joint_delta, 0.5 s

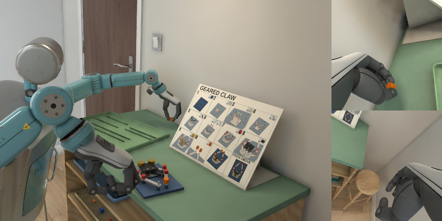R joints 139 83 -80 113 95 -90 23, 490 -392 208, 0 0 -100, 99 15 0, 8, tips 18 30 107, 18 63 108, 6 43 74. L joints 117 80 -89 79 90 -61 -2, 597 555 61, 0 1 -100, -100 0 0, 8, tips 16 -34 124, 24 -58 125, 6 -57 125. Torso joints 109. Base. Camera 600 -966 574, -2 95 -30, 100 4 5

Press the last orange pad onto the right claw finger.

Rt500499500i500500500m500500500 L518492519490496463499492t501488496i499506498m500506497
